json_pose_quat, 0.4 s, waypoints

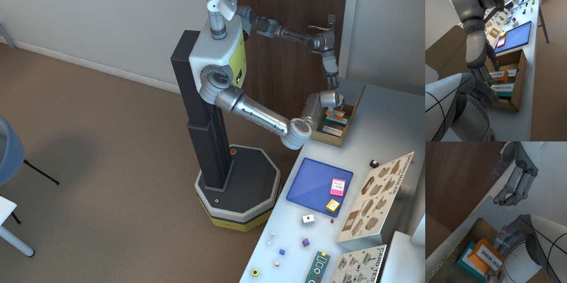R 558 138 876, 9 -3 -100, 18 98 -2, 37, tips 15 28 134, 24 82 135, 6 81 136, -11 75 131. L 498 299 916, 0 0 -100, -49 87 0, 75, tips 11 -5 134, 25 -96 136, 7 -97 135, -11 -97 131. Base. Camera 621 -1324 2587, -29 54 -79, 94 29 -15
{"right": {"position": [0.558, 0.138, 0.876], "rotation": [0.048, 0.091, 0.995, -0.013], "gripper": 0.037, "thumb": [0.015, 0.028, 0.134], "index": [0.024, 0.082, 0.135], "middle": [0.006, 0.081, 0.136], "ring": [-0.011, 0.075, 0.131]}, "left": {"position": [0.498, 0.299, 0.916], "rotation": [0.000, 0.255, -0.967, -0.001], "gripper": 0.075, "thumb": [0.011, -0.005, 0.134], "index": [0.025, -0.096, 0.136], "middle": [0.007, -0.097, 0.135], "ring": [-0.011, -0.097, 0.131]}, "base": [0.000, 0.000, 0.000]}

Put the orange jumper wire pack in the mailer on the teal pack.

{"right": {"position": [0.571, 0.149, 0.828], "rotation": [0.051, 0.092, 0.994, -0.010], "gripper": 0.023, "thumb": [0.016, 0.039, 0.131], "index": [0.025, 0.077, 0.135], "middle": [0.006, 0.073, 0.134]}, "left": {"position": [0.498, 0.298, 0.916], "rotation": [-0.001, 0.255, -0.967, -0.002], "thumb": [0.011, -0.006, 0.134]}}
